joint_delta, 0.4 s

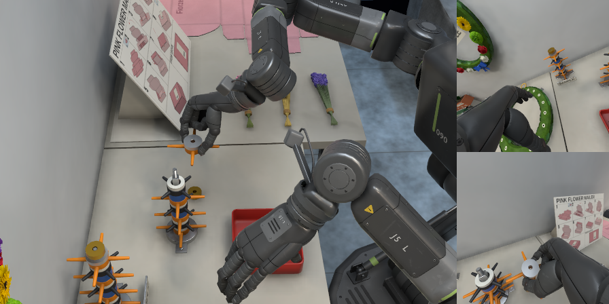R joints 113 43 -92 109 55 -99 138, 586 -213 175, 46 21 -87, 41 -91 0, 20, tips 15 21 124, 15 68 125, 7 44 66, -10 42 59, -21 41 54. L joints 102 31 -61 89 61 -98 49, 600 146 239, 0 0 -100, -100 0 0, 96, tips 15 12 123, 21 -106 124, 4 -106 125, -13 -107 122, -28 -104 102. Torso joints 186. Camera 811 560 973, -25 -65 -72, -93 37 -1

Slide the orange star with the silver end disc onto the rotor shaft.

R523358529330516489451485t500510498i501489498m500500497r500501498l500500498 L500500500501500500500500
